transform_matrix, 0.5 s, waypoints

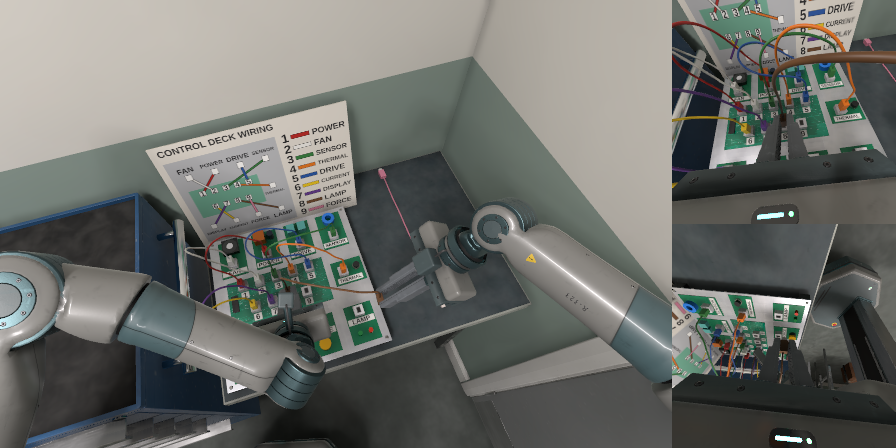R 533 -296 167, -10 58 -81, -98 -17 0, 15. L 572 -99 95, 69 17 -71, 24 -97 0, 11. Base. Camera 335 -225 805, 49 2 -87, -4 -100 -5
right matrix: 0.141 -0.985 -0.104 0.533 -0.797 -0.175 0.578 -0.296 -0.588 0.001 -0.809 0.167; gripper: 0.015
left matrix: 0.686 0.236 0.688 0.572 0.168 -0.972 0.166 -0.099 0.707 0.002 -0.707 0.095; gripper: 0.011
base: 0.000 0.000 0.000

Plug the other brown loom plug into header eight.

right matrix: 0.188 -0.970 -0.156 0.550 -0.745 -0.244 0.621 -0.259 -0.640 0.000 -0.768 0.088; gripper: 0.000
left matrix: 0.686 0.239 0.687 0.578 0.169 -0.971 0.169 -0.092 0.708 0.000 -0.706 0.089; gripper: 0.000
